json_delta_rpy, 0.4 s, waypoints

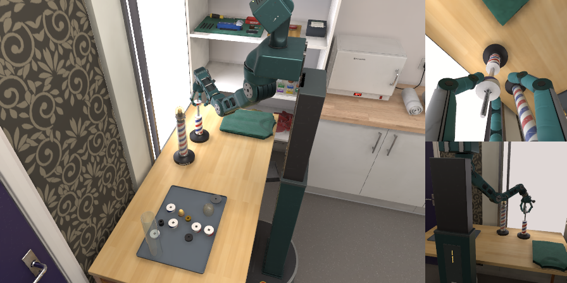R 483 -420 275, 5 -1 -100, -34 94 -2, 51, tips 0 -34 153, 29 17 152, -29 17 152. Base. Camera -56 1059 1271, 23 -73 -64, -96 -29 -1

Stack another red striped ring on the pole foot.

{"arm": {"position": {"x": 0.0, "y": -0.1, "z": -22.2}, "rotation": {"roll": -2.7, "pitch": -15.4, "yaw": 0.3}, "grip": 0.32, "thumb": {"thumb_x": 0.0, "thumb_y": 2.7, "thumb_z": -1.2}, "index": {"index_x": 0.0, "index_y": 0.6, "index_z": 0.1}, "middle": {"middle_x": 2.9, "middle_y": -1.0, "middle_z": 0.0}}, "base": {"forward": 0.1, "left": 0.0, "turn_left": 0.0}}
